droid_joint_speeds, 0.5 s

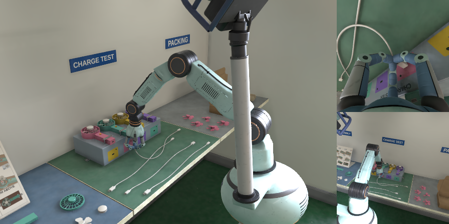R joints -6 42 89 -8 34 0, 569 51 38, 13 -4 -99, 97 22 12, 0, tips 0 -6 133, 7 4 134, -5 3 133. Torso joints 268. Base. Camera -369 1011 796, 55 -74 -38, -80 -59 -1

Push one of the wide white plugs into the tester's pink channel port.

[0.00, 0.00, -0.01, 0.00, 0.00, 0.00, 0.84, 0.000, -0.054, 0.028, 0.059, 0.033, 0.043, -0.060, 0.034, 0.042, 0.000, 0.000, 0.000, 0.000]
